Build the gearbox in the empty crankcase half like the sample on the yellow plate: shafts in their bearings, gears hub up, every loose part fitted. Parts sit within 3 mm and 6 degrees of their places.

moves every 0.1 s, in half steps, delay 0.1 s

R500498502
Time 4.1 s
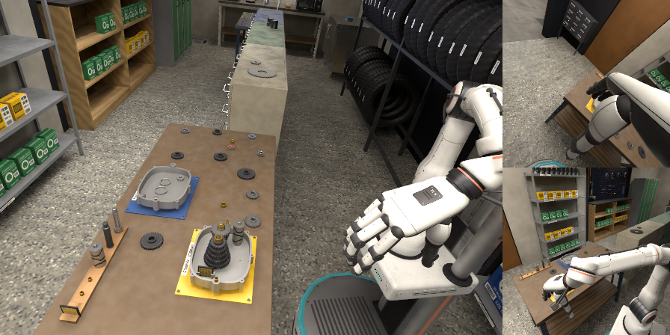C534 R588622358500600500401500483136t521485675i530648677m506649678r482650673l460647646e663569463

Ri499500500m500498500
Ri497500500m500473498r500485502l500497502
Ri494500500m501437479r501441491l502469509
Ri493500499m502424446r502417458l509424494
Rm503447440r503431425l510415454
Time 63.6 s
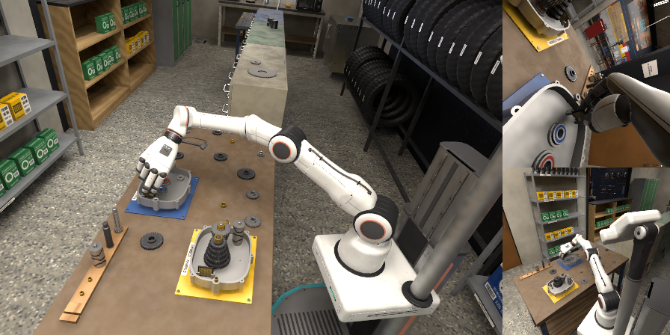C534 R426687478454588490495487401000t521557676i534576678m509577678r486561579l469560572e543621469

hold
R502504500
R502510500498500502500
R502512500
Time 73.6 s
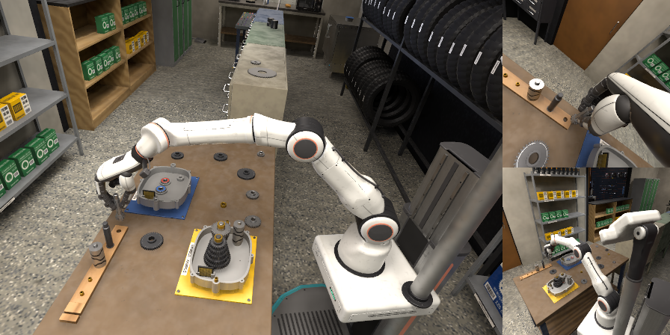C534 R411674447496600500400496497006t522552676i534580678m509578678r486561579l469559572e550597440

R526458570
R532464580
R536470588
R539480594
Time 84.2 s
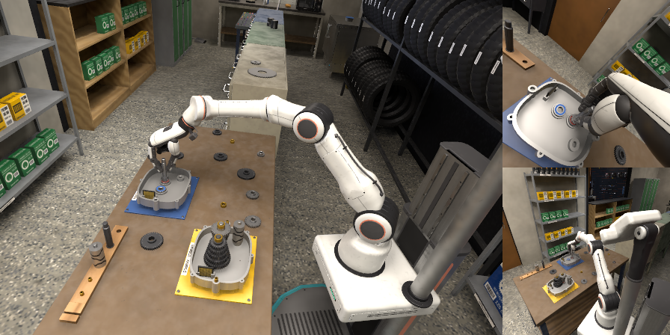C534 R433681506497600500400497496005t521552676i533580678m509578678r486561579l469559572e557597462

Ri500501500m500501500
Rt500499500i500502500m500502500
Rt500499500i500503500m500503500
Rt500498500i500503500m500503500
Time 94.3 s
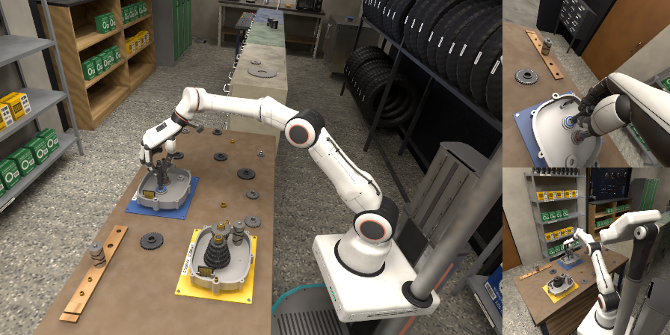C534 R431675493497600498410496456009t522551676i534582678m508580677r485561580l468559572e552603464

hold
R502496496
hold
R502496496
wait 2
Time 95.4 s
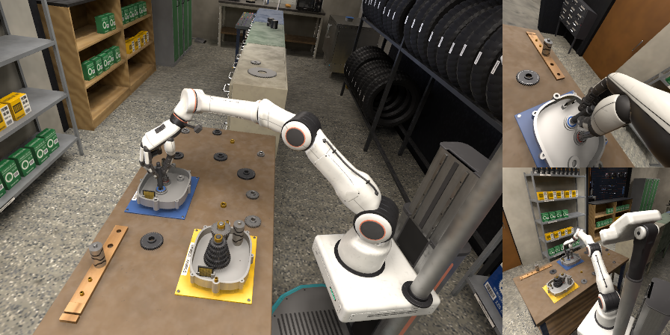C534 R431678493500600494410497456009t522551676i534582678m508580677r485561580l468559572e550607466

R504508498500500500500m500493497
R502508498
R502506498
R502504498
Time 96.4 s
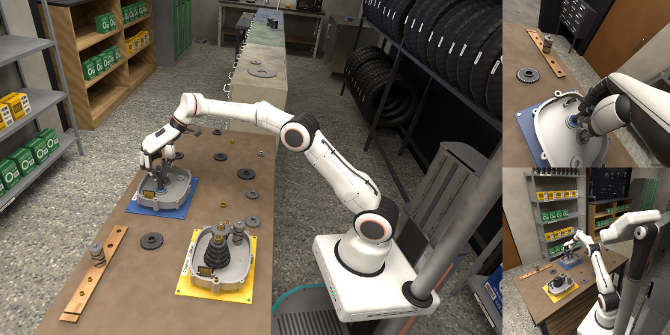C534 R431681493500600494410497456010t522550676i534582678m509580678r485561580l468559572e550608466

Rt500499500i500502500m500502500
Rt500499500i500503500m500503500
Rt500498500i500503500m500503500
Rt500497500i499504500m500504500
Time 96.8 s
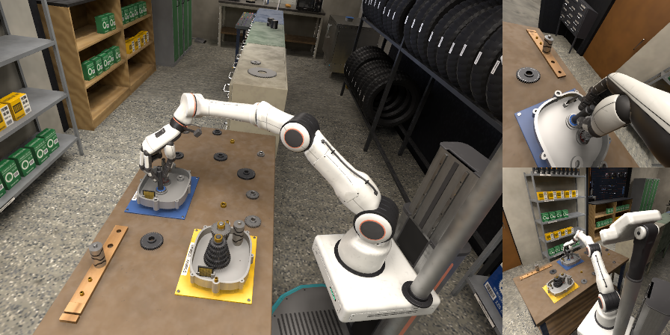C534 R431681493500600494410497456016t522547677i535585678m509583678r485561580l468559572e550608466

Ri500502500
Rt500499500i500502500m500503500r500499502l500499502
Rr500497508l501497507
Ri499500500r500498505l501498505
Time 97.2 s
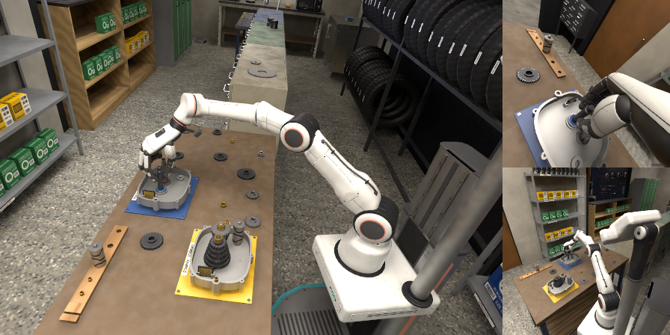C534 R431681493500600494410497456021t521545677i534588678m509587678r485560583l468558575e550608466

Rr501496506l502497505
R502492498r501497505l502498504
R504482498l501498504
R504470498r500500503
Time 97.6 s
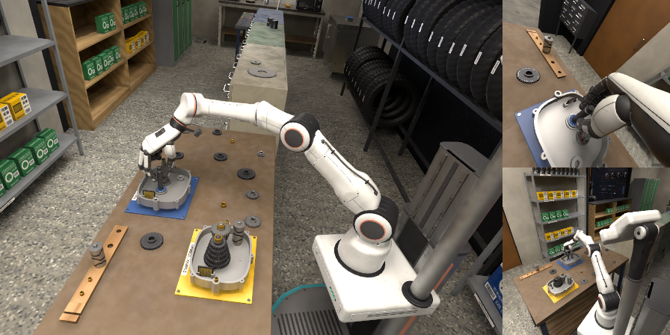C534 R431680493500600494410497456021t521545677i533588678m509587678r486556590l470554581e550607466

R502462500r500501502l500500502
R502454500r500501502
R502446498r499501502l500501502
R502440498
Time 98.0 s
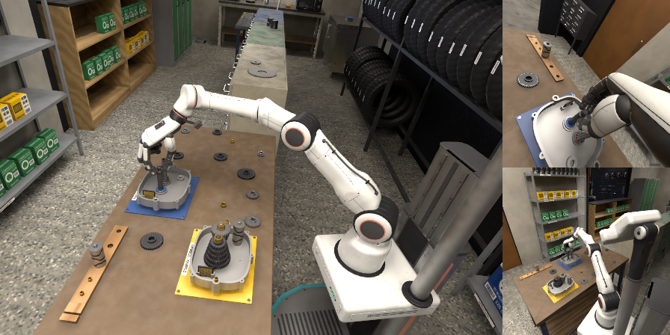C534 R431670493499600494410497456021t521545677i533588678m509587678r486557593l470555584e550607466

R502438498
R504452498r500500501
R504478498
hold
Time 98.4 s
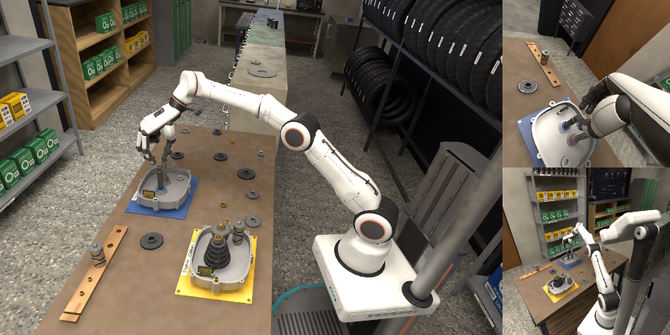C534 R431661493499600494410497456021t521545677i533588678m509587678r486557594l469555585e550607466

hold
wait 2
Rt500493501i500509502m500496497
Rt499475504i497529504m498480480
Rt500458502i496546501m499475455
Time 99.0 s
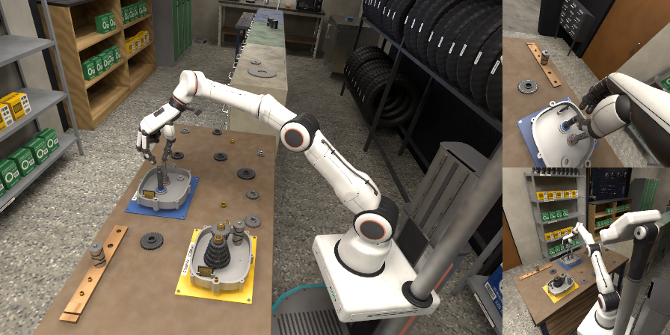C534 R431661493500600494410497456026t521541677i533593680m509584675r486557594l469555585e550608466

Rt501454498i494545496m501484443
Rt501467496i492531494m502495458
Rt500479496i492515496m501499480
Rm500498491
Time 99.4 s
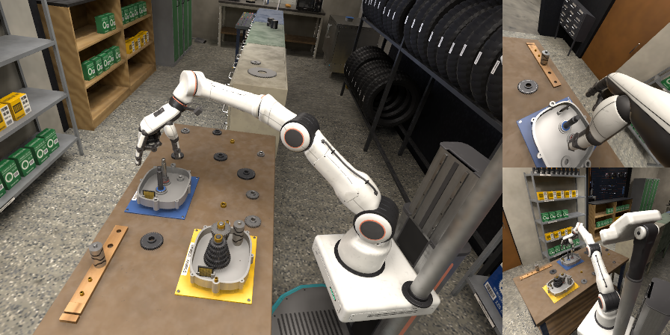C534 R431661493500600494410497456093t522490677i525647677m509562613r486557594l469555585e550608466

Rm500500494
hold
Rm500501498 B499495500
B497486500
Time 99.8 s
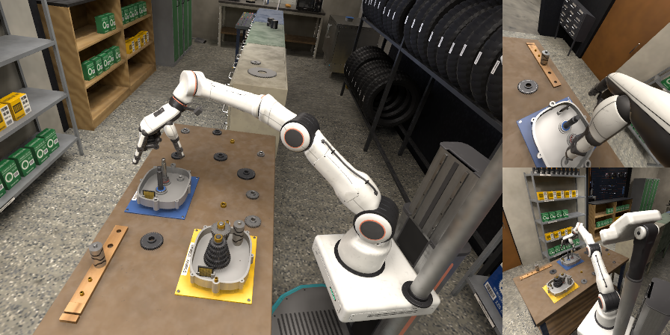C534 R431661493500600494410497456099t521484675i521648676m509562606r486557594l469555585e550608467

B495476500
B492468500
B491460501
B489452501
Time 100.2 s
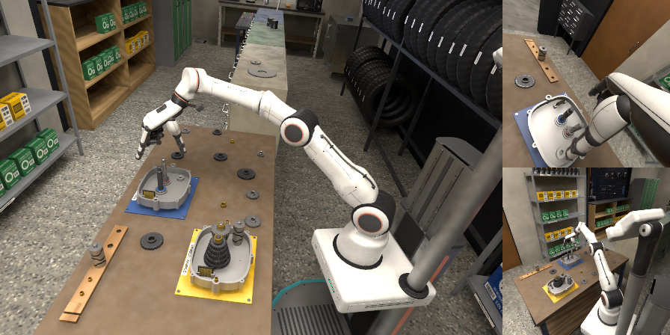C534 R432661505500600494410497456100t521484675i521648676m509562606r486557594l469555585e551608480

B488446500
B487441500
B486438500
B485435500
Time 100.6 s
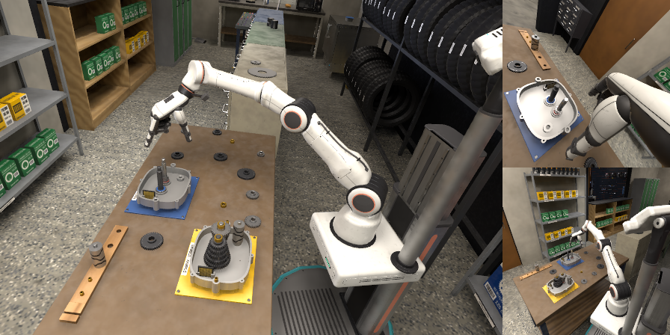C534 R433661530500600494410497456100t521484675i521648676m509562606r486557594l469555585e552608507

B485434500
B485435501
B486437501
B487441500
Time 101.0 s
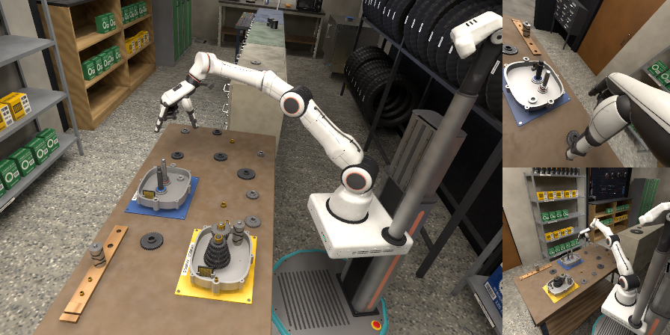C534 R435661559500600494410497456100t521484675i521648676m509562606r486557594l469555585e554608536

B488445500
B489451500
B490459500
B492467500
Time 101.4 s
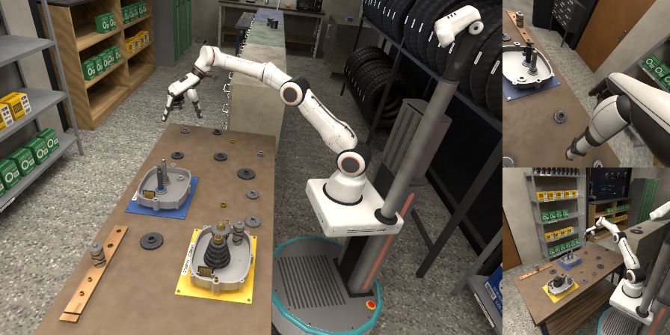C534 R436661583500600494410497456100t521484675i521648676m509562606r486557594l469555585e555608558

B495476500
B497486500
hold
hold
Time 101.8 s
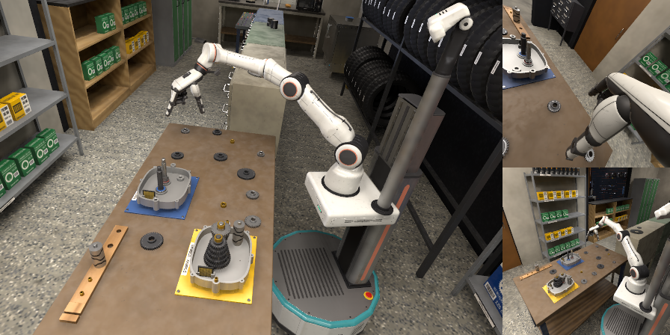C534 R437661592500600494410497456100t521484675i521648676m509562606r486557594l469555585e556608565

hold
hold
R502498500
hold
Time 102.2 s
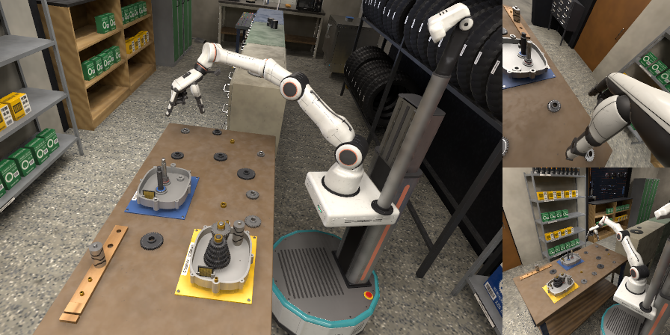C534 R437661592500600494410497456100t521484675i521648676m509562606r486557594l469555585e556608565

hold
hold
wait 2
R522504488500498500500t500509502i500496502
R542514476t500515502i500490502
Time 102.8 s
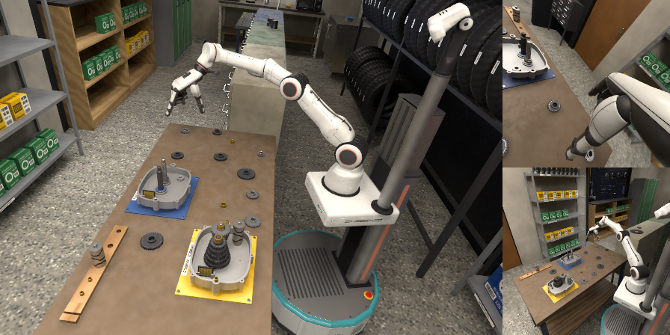C534 R438662591500600494411497455097t521486676i521646677m509562606r486557594l469555585e557605564

R558518468502496502500t500515501i500487501
R566522462502494502500t500510499i500492499
R576528456500494502500t500509499i500496498
R586532450500494500500t500512500i500494499
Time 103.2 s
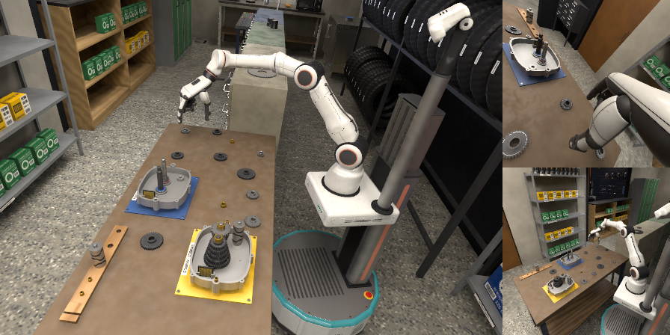C534 R452667583498600495412496452072t522504676i521631678m509562606r486557594l469555585e571589557

R592534447500492498500t500514500i500489500
R590536447500492498500t500512500i500488500
R590538447500492500500t500510497i500488500
R590536447500492500500t500509492i500488493
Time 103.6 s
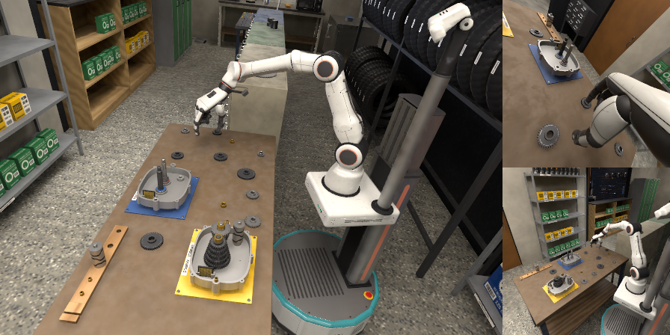C534 R471675572497600496415495448049t522520676i521618678m509562606r486557594l469555585e585578549

R592534447500492498500t500509484i500488486
R590534449500492498500t501506486i502488480
R588536448500492498500i502490486
R590538447500494498500t501506493i501497493
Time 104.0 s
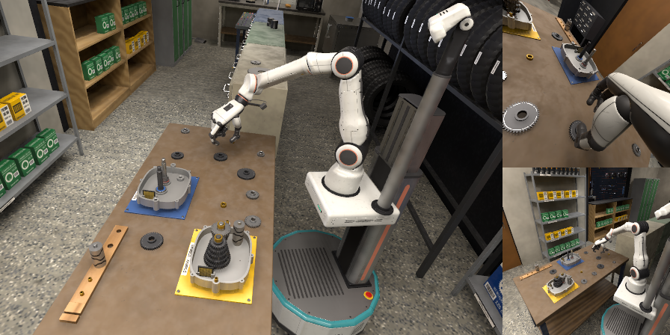C534 R491683560496600497418495443031t523529660i523600658m509562606r486557594l469555585e599572542

R590536447500494498500t501506495i500497499
R588536450500492498500
R580534454500492500500i500497500
R572530460498494500500
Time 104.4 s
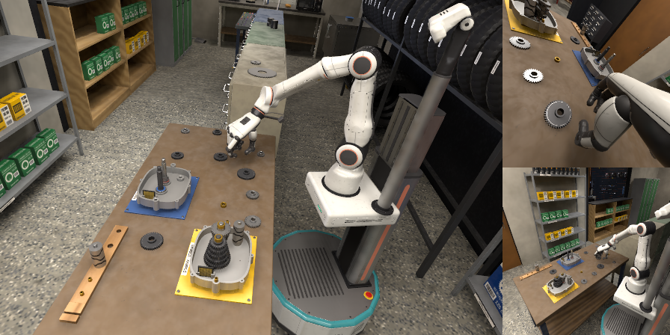C534 R510691549495600498420495440023t523535655i524597657m509562605r486557594l469555585e611569535

R546518474498496498500t500501500
R516506490t500502500
hold
R500500500
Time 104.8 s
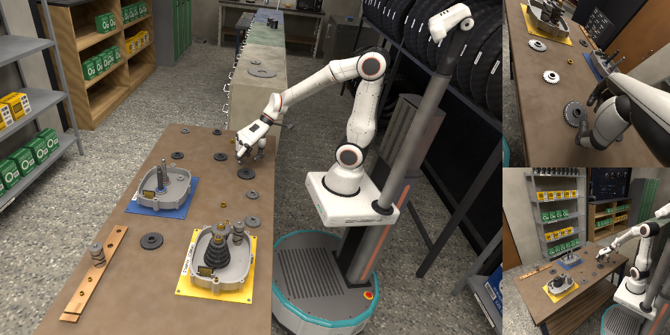C534 R516694546496600497421495438022t523536655i524597657m509562605r486557594l469555585e615569533

hold
hold
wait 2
R500498502
R498500502
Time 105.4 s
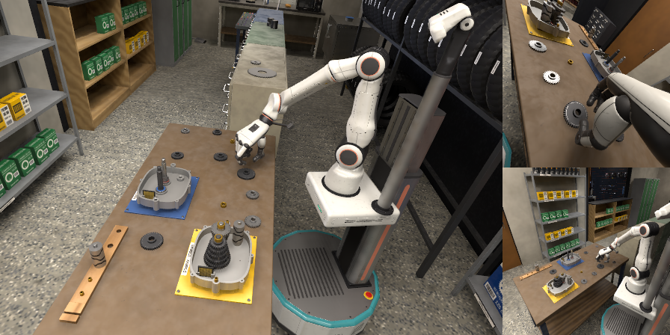C534 R516694546496600497422495438021t523537655i524597657m509562605r486557594l469555585e614569534

R498500502
hold
hold
R494510492
R488520482
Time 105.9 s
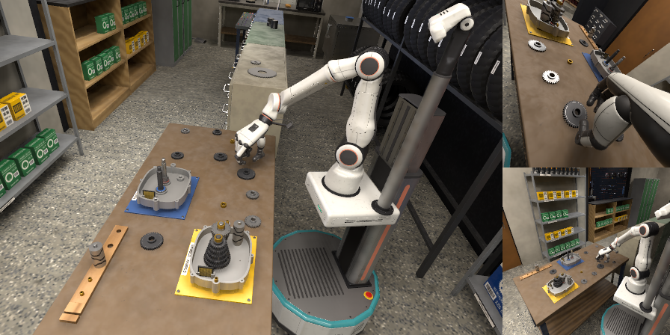C534 R515694546496600497421495438021t523537655i524597657m509562605r486557594l469555585e613569534

R488528482
R492530488
R496526496
R500524498
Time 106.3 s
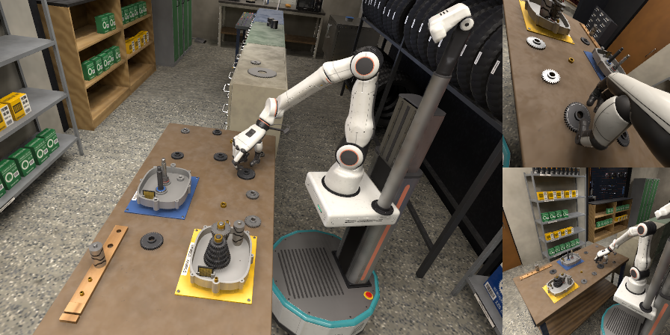C534 R513701543497600497422496438021t523537655i524597657m509562605r486557594l469555585e608570536

R502520500
R502514500
R500506500
hold
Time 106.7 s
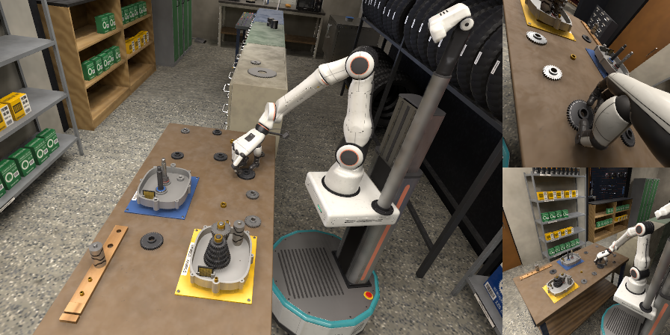C534 R513705543497600497421496438021t523537655i524597657m509562605r486557594l469555585e606570537

hold
hold
Rt501504500i501495500
hold
Rt501504500i501495500
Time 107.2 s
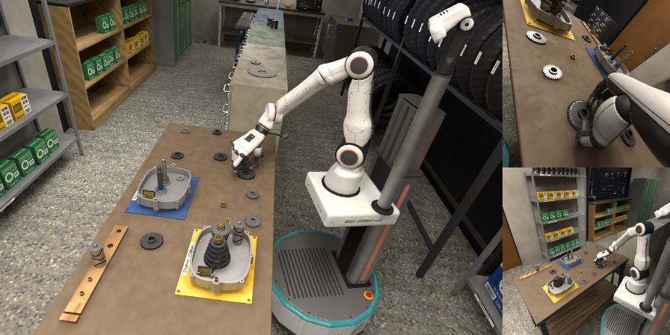C534 R513705543496600497421495438017t524540655i525593657m509562605r486557594l469555585e606570537

Ri500495500
Rt500502500i500495500
Rt500502500i500495500
Rt500503500i501495500
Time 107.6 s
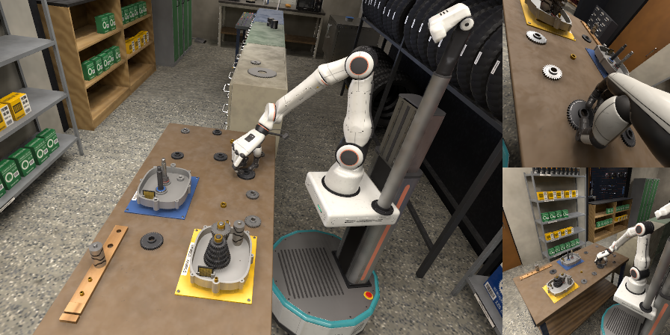C534 R513705543496600497421495438011t525542655i525588657m509562605r486557594l469555585e606570537

Rt500498500i501494500
Rt500503498i501496497m500500499r500500499l501500499
Ri500497497m500500497r500501497l501501498
Rt500506498i500496498m500500496r500501496l501501497
Rl500501497
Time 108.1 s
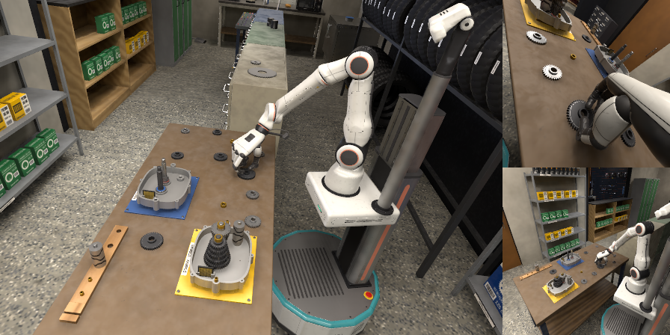C534 R513704543496600497421495438010t524542654i525586656m509562602r486558591l470556582e606570537

Rt501506499m500500498r500500498
R502500500i501495498m500500498r500500498l500500498
Rt501507498m500500498r500500498
R500500500t501507497i501494497m500500498r500501498l501500498
hold
Rt501509497i501492497m500501498r500501498
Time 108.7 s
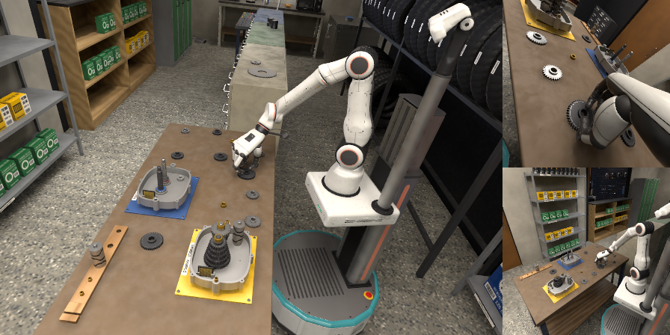C534 R513704543496600497422495438010t524543655i525586657m509563597r486558587l470557578e606570537

R500498500
Rt502510496i502491496m500500498r500501498l500501498
hold
Rt502511496i502490496m500500498r499501498
hold
Rt502512495i502489495m500501498r500500498l500500499
hold
R502498500t502514494i502488494m500500498r500501498l501501498
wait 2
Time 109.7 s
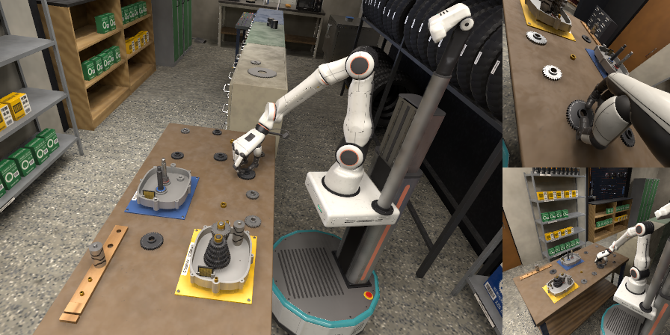C534 R513704543496600497421495438010t525543655i526585657m509563593r486560583l470558575e606570537

Rt502516494i502486493m500501498r500501498l500500499
hold
Rt502517493i503485492m500501498l500500499
hold
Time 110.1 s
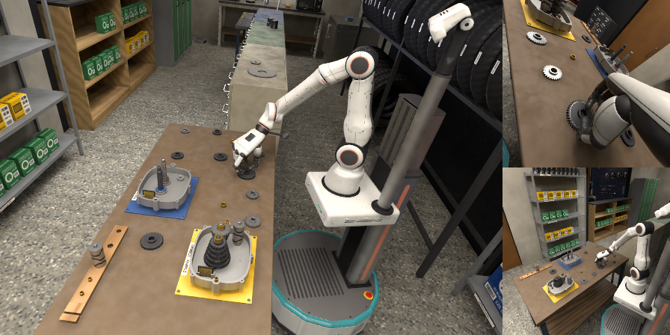C534 R513704543496600497422495438010t525543655i525586657m509564591r486561581l469559574e606570537

R500494500
R498486498t502517492i503484491m500500499r499501498l500501499
R494476496
R488468492
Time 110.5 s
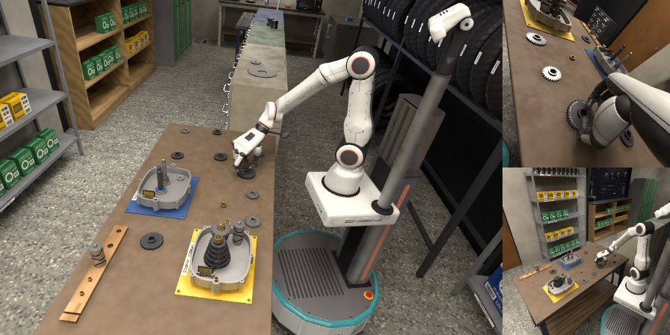C534 R512702542496600497421495438010t525543655i526586658m509564590r485561580l469560573e608570536

R480462488
R472460484
R466460478
R458456474
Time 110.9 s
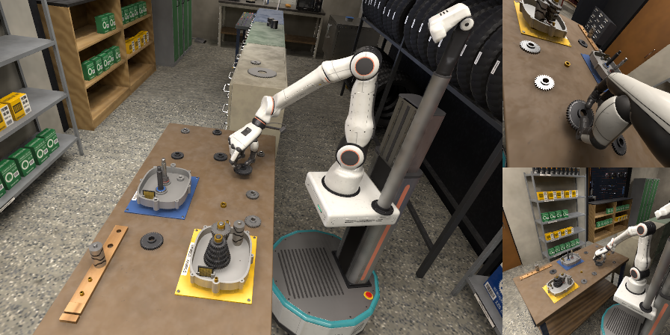C534 R506694538497600497421496438010t525543655i526586658m509564590r485561580l468560572e609569535

R450452470
R442450466
R436448462
R430448458
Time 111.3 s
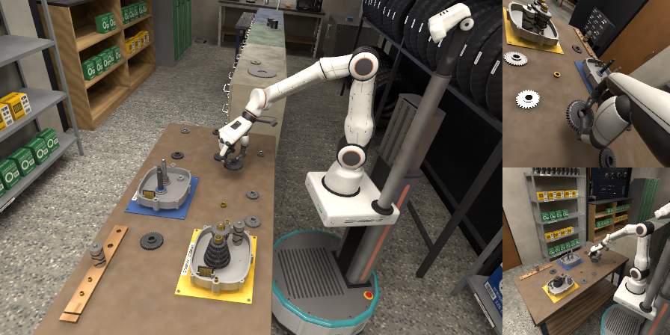C534 R493684531497600497422496438010t525543655i526586658m509564590r485561580l468560572e606570534

R424446454
R420446452
R420450452
R418452452
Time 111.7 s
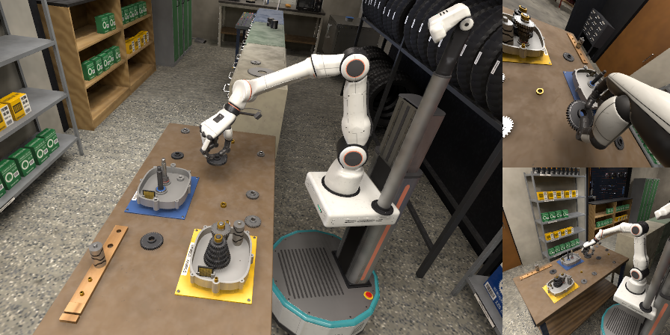C534 R475673521498600497422496438010t525543655i526586658m509564590r485561580l468560572e596572534

R416454450
R416460448
R414464448
R412466449
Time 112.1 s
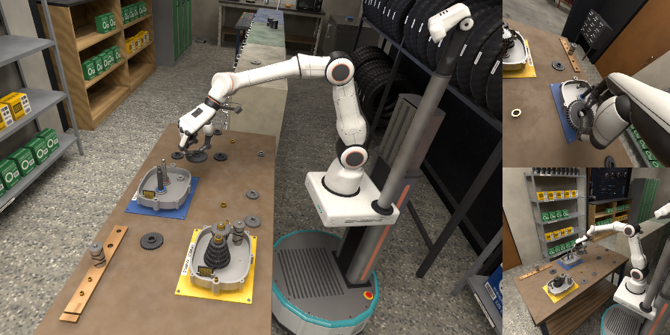C534 R456665509498600497422497438010t525543655i526586658m509564590r485561580l468560572e581578532

R412474449
R410484447500500504500
R416498450
R428512458
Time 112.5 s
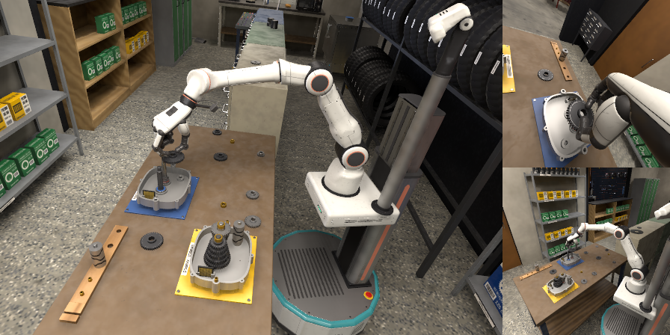C534 R436662497498600498422497438010t525543655i526586658m509564590r485561580l468560572e564589528

R450514472
R480506490
R498496500
hold
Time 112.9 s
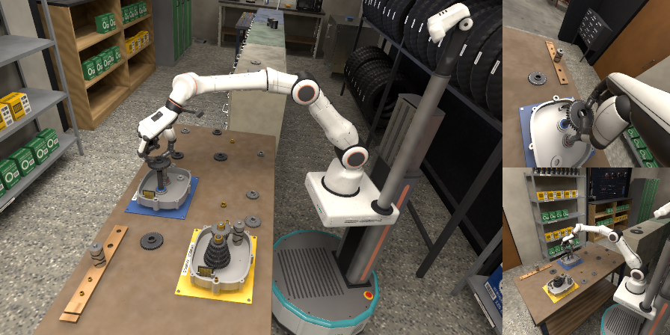C534 R430665493497600497422496438010t525543655i526586658m509564590r485561580l468560572e558594526

hold
hold
hold
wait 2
R504494502
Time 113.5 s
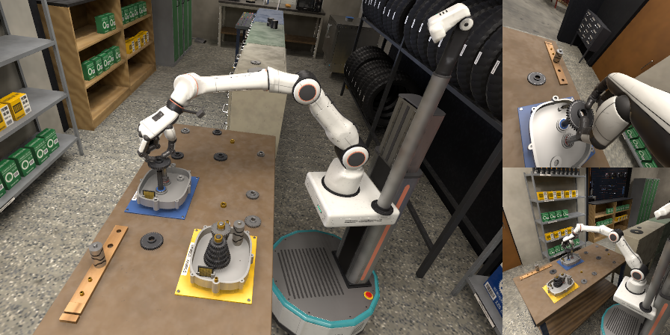C534 R429665494496600497422495438010t525543655i526586658m509564590r485561580l468560572e558594526

hold
hold
hold
R500504498
R500512494
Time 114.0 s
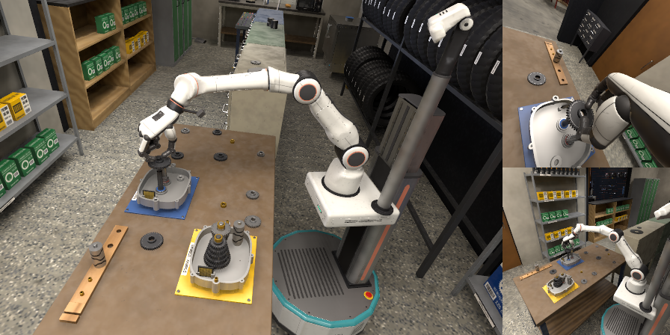C534 R430665494496600497422495438010t525543655i526586658m509564590r485561580l468560572e558594526

R500516496
R502514500
R502516502
R502522500
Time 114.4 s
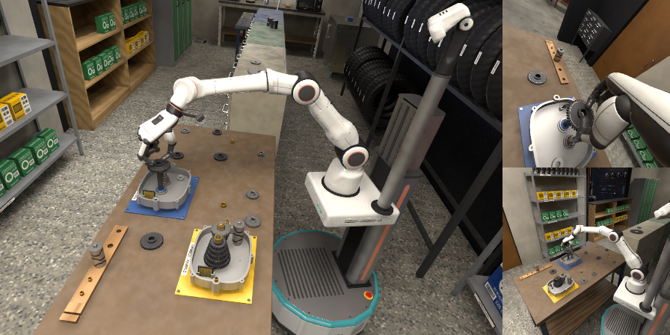C534 R429669493496600497422495438010t525543655i526586658m509564590r485561580l468560572e558594526

R502534500t503517492m500500499
R502544500
R502548502
R502546502
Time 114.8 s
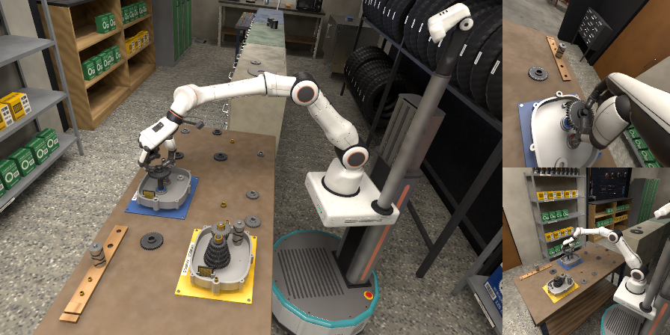C534 R429678493497600497422496438010t525543655i526586658m509564589r485561580l468560572e556596526

R502542502
R502540500
R502534500
R502528500
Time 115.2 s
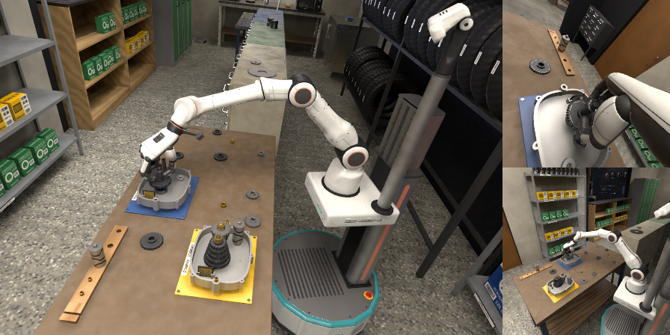C534 R429688493497600497422496438010t525543655i526586658m509564589r485561580l468560572e555598526

R502520502
R502514500
R502506500
hold
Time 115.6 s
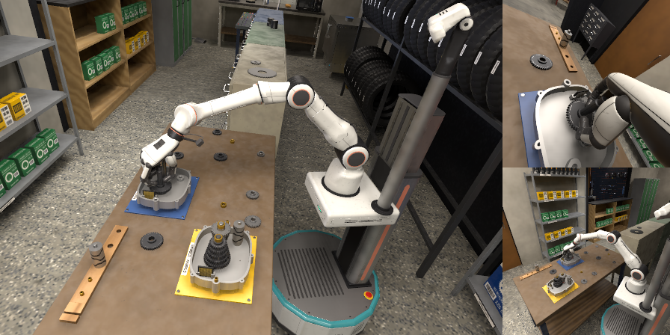C534 R429693493496600497422496438010t525543655i526586657m509564589r485561580l468560572e554599526

hold
Rt501509496i501492496
Rt500500501i500499500
R502496502t500499500i500501500
R502492502t500498500i500502500
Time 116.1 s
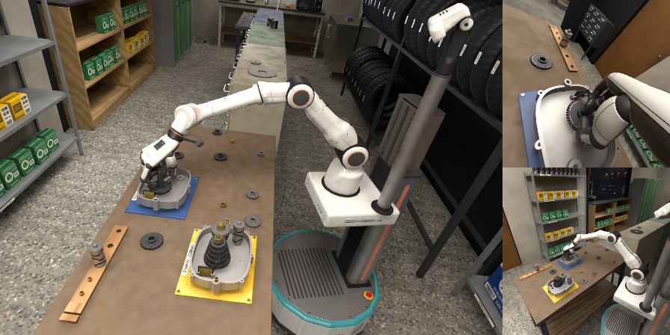C534 R429693493496600497422495438011t525543656i525586658m509564589r485561580l468560572e554599526

R502484500t500497500i500503500
R502474500t500496500i500503500
R502460502t499492500i499509499m500498507r500497504l501497503
R502446502t499495499r500498504l500498504
